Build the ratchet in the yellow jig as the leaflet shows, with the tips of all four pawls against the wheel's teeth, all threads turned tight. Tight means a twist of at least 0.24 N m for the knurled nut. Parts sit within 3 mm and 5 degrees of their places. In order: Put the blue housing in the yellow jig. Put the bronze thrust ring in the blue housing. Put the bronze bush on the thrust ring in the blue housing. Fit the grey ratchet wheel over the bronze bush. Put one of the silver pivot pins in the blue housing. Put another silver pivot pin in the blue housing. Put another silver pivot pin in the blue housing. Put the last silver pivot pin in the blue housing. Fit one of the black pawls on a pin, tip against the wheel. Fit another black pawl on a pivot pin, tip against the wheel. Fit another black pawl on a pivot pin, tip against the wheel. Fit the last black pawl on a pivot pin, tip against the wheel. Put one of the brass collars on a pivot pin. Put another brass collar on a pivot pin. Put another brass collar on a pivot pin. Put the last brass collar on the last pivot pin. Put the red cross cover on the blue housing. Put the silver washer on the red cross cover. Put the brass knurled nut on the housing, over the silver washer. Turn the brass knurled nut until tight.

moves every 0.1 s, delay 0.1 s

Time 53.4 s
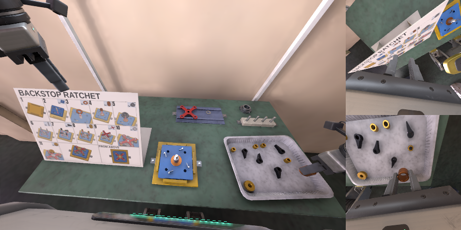C551 R613602277500600501598500517028e631534208 L432546310500600500564500423030e382508261 E504550

R449495516500503500500
R448499516500504501500
R448500515500504501500
R448500514500504500500e496490561 Le500499500
R447500512501504500500e489489564
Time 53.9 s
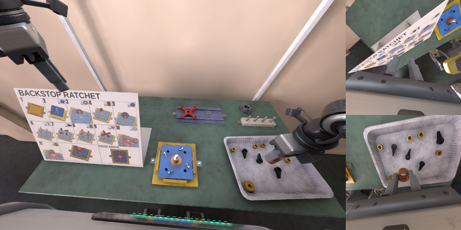C551 R585599285500600500599500511028e634530234 L432546310499600500564500423030e382508261 E504550

R447499510501503501500e482489563
R446500508500503501500e477494562
R446500506500504500500e469496562
R446500505500504500500
R446499503500503501500
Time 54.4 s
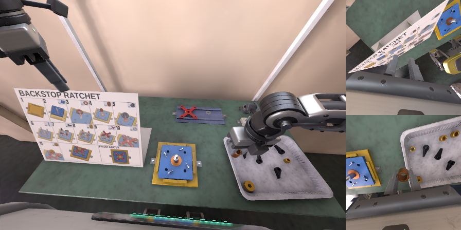C551 R556600290501600500600499505028e622526269 L432546310499600500564500423030e382508261 E504550

R445499501500503501500
R445500499500503501500
R446500498500504500500e446502537
R447500498500504500500e446502530
R448501498500503501500e448505524
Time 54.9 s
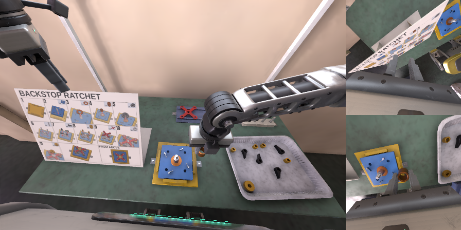C551 R526600290501600500600499498028e595528294 L432547310499600500564500423030e382509261 E504550

R458503499500502501500
R470504499
R485504499501501500500
hold
hold
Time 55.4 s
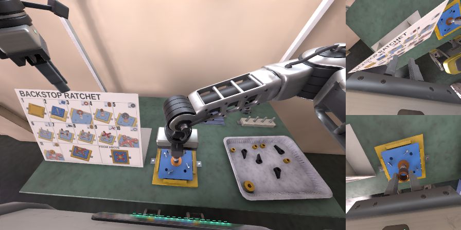C551 R506602289501600500600499494028e575531302 L432547310500600500564500423030e382509261 E504550

hold
hold
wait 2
R500501500
R500503499499500501500
R500505499
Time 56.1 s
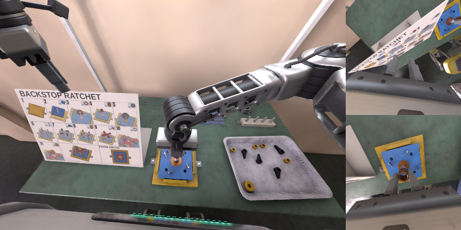C551 R506602289501600501600500494028e575531302 L432547310500600500564500423030e382509261 E504550

R501505499
R501505500
R500505500
R500505500
R500505500
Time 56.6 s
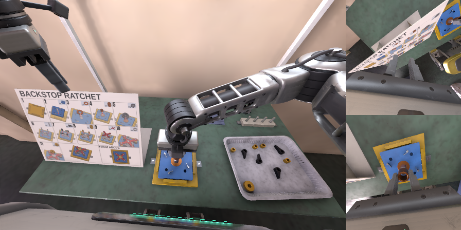C551 R506605289500600500600500494028e576533302 L432547310500600500564500423030e382509261 E504550

R500505500
R500505500
R500505500
R500505500
R500506499
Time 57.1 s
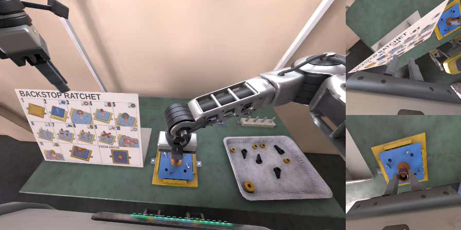C551 R507608289500600500600500494028e575535302 L432547310500600500564500423030e382509261 E504550

R499506499
R499505500
R500505501
R501505500
R500505500
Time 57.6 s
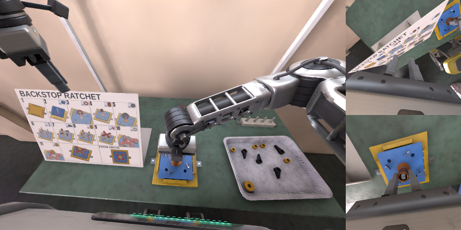C551 R506611288500600500600500494028e575537302 L432547310500600500564500423030e382509261 E504550

R500505500
R500505500
R500505500
R500505500
R500505500
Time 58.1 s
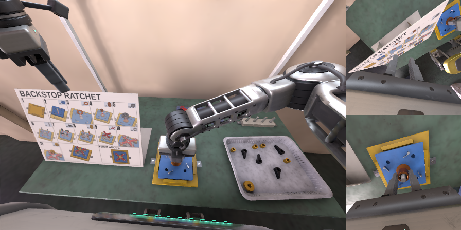C551 R506614289500600500600500494028e575538301 L432546310500600500564500423030e382509261 E504550

R500505500
R500504500
hold
hold
R500501500500500500510
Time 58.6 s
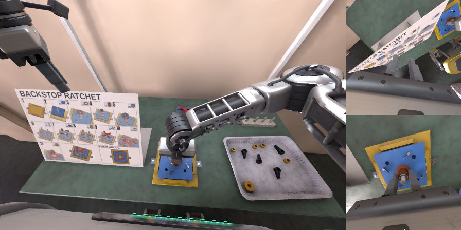C551 R506616289500600500600500494028e574540301 L432547310500600500564500423030e382509261 E504550

hold
hold
hold
R500492500
R500478500
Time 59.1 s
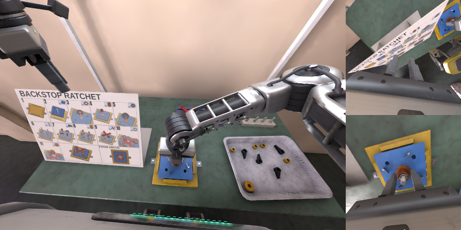C551 R506616288500600500600500494038e574540301 L432547310500600500564500423030e382509261 E504550

R504470504e507480500
R512472509501501500500e514477498
R523480517502502500503e526481494
R535488525502503500500e538490487
R543494531502504499500e542493483
